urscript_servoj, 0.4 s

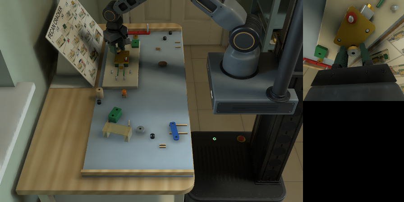R joints 16 48 80 0 53 -151, 581 -152 82, -1 0 -100, 71 71 0, 35. Torso joints 518. Base. Camera 375 1151 1025, 3 -71 -70, -100 -2 -2
servoj([0.2846, 0.8297, 1.3977, 0.0007, 0.9204, -2.6438])
rq_move(161)
set_torso([0.518])
set_base([0.000, 0.000, 0.0000])

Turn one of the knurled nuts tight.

servoj([0.2841, 0.8305, 1.3967, 0.0004, 0.9207, -2.6431])
rq_move(255)
set_base([0.000, 0.000, 0.0005])
